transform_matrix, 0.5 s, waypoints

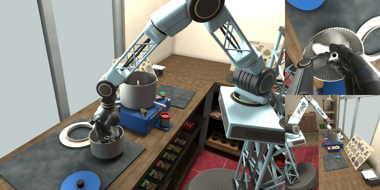R 690 233 95, 8 -4 -100, 83 -55 9, 19, tips 0 -18 174, 30 -1 174, 0 25 179, -30 -1 174. Base. Camera 375 1023 755, 17 -87 -46, -98 -20 1
matrix: 0.553 0.830 0.077 0.690 0.833 -0.551 -0.042 0.233 0.008 0.087 -0.996 0.095; gripper: 0.019; thumb: 0.000 -0.018 0.174; index: 0.030 -0.001 0.174; middle: 0.000 0.025 0.179; ring: -0.030 -0.001 0.174
base: 0.000 0.000 0.000

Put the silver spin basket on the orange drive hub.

matrix: 0.554 0.829 0.076 0.681 0.832 -0.552 -0.042 0.195 0.007 0.086 -0.996 0.214; gripper: 0.005; thumb: 0.000 -0.005 0.169; index: 0.030 -0.002 0.174; middle: 0.000 0.004 0.172; ring: -0.030 -0.002 0.174
